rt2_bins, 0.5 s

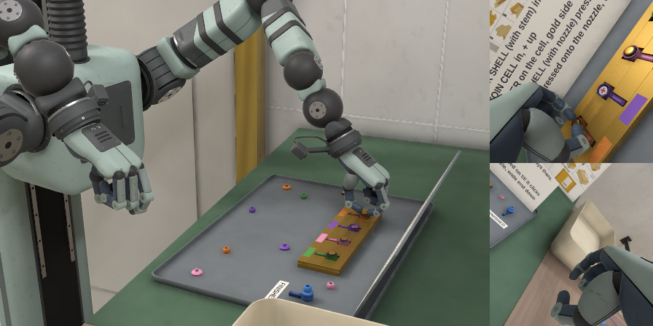R 455 -307 175, 1 1 -100, 100 0 1, 10, tips 14 23 90, 14 56 92, 6 36 62, -8 34 55. L 587 149 20, 0 0 -100, -100 2 0, 2, tips 15 -28 90, 15 -49 92, 6 -36 58, -8 -34 51. Base. Camera 1019 -879 549, -52 78 -36, 84 55 -1

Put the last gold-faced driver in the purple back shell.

0 128 128 128 128 128 128 222 128 128 128 128 128 128 128 128 128 128 128 128 128 128 129 128 128 127 222 128 132 128 127 122 129 128 128 130 128 128 130 128 128 128
